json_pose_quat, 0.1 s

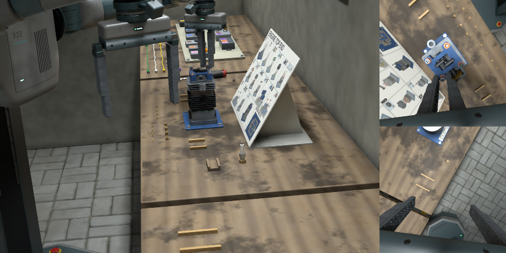R 732 -404 348, 0 0 -100, -64 -77 0, 128. L 503 406 193, 0 0 -100, -100 -1 0, 17. Base. Camera 1329 -1380 734, -42 83 -36, 90 43 -6
{"right": {"position": [0.732, -0.404, 0.348], "rotation": [0.002, -0.940, 0.342, 0.001], "gripper": 0.128}, "left": {"position": [0.503, 0.406, 0.193], "rotation": [0.001, 0.710, -0.704, 0.001], "gripper": 0.017}, "base": [0.000, 0.000, 0.000]}

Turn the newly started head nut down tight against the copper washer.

{"left": {"rotation": [0.002, 0.715, -0.700, 0.001], "gripper": 0.000}}
